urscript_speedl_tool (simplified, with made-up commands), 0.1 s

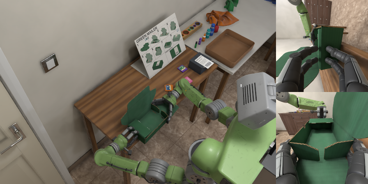R 129 1371 898, -66 22 -72, -73 0 68, 126, tips 19 -84 142, 18 84 142, -18 77 145, -18 -78 145. L -17 1336 742, 65 26 71, -17 97 -19, 20, tips 18 18 146, 18 -18 146, -18 -18 146, -18 17 146. Base. Camera 2182, 0 79 61, 100 0 0

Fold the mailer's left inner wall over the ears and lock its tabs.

right: speedl(in_tool([0.000, 0.000, 0.000, 0.00, 0.00, 0.00]), a=5)
right: rq_move(0)
right: set_thumb([0.000, 0.000, 0.000])
right: set_index([0.000, -0.029, 0.018])
right: set_middle([0.000, -0.016, 0.006])
right: set_ring([0.000, 0.000, 0.000])
left: speedl(in_tool([0.000, 0.000, 0.000, 0.00, 0.00, 0.00]), a=5)
left: rq_move(215)
left: set_thumb([0.000, 0.000, 0.000])
left: set_index([0.000, 0.000, 0.000])
left: set_middle([0.000, 0.000, 0.000])
left: set_ring([0.000, 0.000, 0.000])
set_base([0.000, 0.000, 0.00])
